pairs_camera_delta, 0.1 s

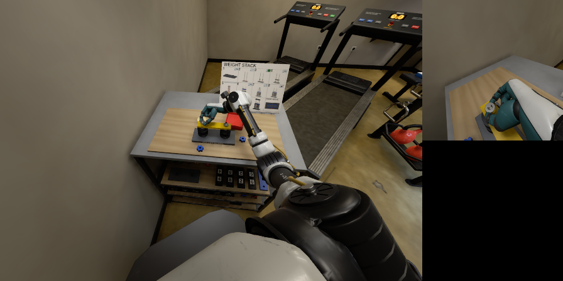R -41 -100 733, -59 76 29, -55 -64 54, 10, tips 14 30 124, 16 64 125, 6 45 63, -11 43 56, -22 41 51. Base. Head -28 49. Camera 1506, 0 -64 -77

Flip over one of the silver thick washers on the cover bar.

position x=+0 y=+0 z=+0 grip=-10 thumb thumb_x=+1 thumb_y=+11 thumb_z=-3 index index_x=+1 index_y=-11 index_z=-3 middle middle_x=+0 middle_y=+0 middle_z=+0 ring ring_x=+0 ring_y=+0 ring_z=+0 little little_x=+0 little_y=+0 little_z=+0 | base forward=+0 left=+0 turn_left=+0.0
